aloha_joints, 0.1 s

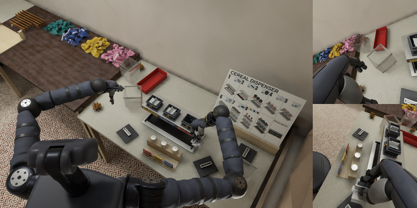R joints 40 68 -32 90 100 -90 -31, 451 -390 250, -38 2 -93, 59 78 -23, 0, tips 15 39 124, 23 51 125, 6 53 125, -10 42 56, -22 41 51. L joints 94 25 -95 86 61 -69 66, 651 69 308, 0 1 -100, -100 3 0, 77, tips 15 -1 124, 24 -92 126, 6 -93 126, -10 -40 66, -22 -39 59. Torso joints 735. Base. Camera -195 -320 1337, 61 11 -78, 12 -99 -5
[1.649, 0.438, -1.660, 1.500, 1.057, -1.212, 1.146, 0.80, 0.015, -0.001, 0.124, 0.024, -0.092, 0.126, 0.006, -0.093, 0.126, -0.010, -0.040, 0.066, -0.022, -0.039, 0.059, 0.705, 1.186, -0.566, 1.569, 1.754, -1.571, -0.538, 0.00, 0.015, 0.039, 0.124, 0.023, 0.051, 0.125, 0.006, 0.053, 0.125, -0.010, 0.042, 0.056, -0.022, 0.041, 0.051, 0.735, 0.000, 0.000, 0.000]

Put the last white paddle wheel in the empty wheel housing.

[1.649, 0.438, -1.660, 1.501, 1.058, -1.211, 1.145, 0.80, 0.015, -0.001, 0.124, 0.024, -0.092, 0.126, 0.006, -0.093, 0.125, -0.010, -0.041, 0.065, -0.021, -0.039, 0.059, 0.852, 1.060, -0.563, 1.428, 1.721, -1.641, -0.569, 0.00, 0.017, 0.054, 0.118, 0.022, 0.042, 0.121, 0.005, 0.046, 0.121, -0.010, 0.043, 0.056, -0.021, 0.041, 0.051, 0.735, 0.000, 0.000, 0.000]
